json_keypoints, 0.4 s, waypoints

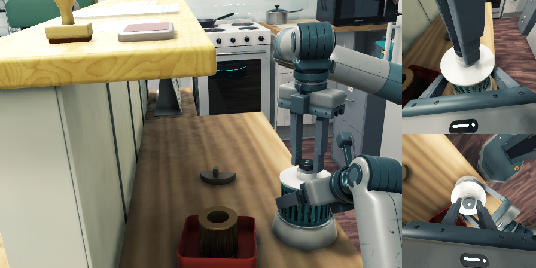R 488 -73 175, 0 1 -100, -67 75 1, 44. L 490 -78 86, 25 -77 -58, -95 -31 0, 106. Camera 694 722 562, 2 -93 -36, -100 -1 -5
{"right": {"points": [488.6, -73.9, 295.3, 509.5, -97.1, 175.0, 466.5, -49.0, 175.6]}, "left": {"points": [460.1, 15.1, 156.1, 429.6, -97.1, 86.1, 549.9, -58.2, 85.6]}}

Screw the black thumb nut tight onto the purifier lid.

{"right": {"points": [488.1, -73.4, 294.8, 507.5, -90.7, 174.8, 468.6, -55.5, 174.9]}, "left": {"points": [460.0, 15.2, 156.2, 432.1, -96.1, 86.3, 547.2, -58.9, 85.8]}}
